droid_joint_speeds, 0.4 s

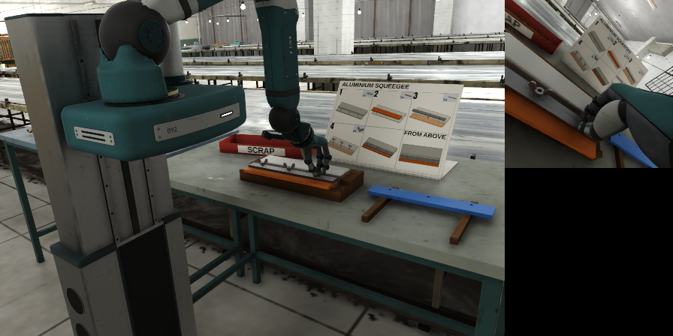R joints -81 58 120 -45 0, 125 504 73, 3 18 -98, 16 97 18, 6, tips 16 36 124, 21 59 126, 4 56 126. Torso joints 831. Base. Camera 640 -432 460, -59 74 -33, 79 61 -6

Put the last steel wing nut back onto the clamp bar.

[0.01, 0.00, -0.03, 0.02, -0.01, 1.00, 0.000, 0.000, 0.000, 0.000, -0.003, -0.001, 0.000, -0.002, -0.003, 0.000, 0.000, 0.000, 0.002]
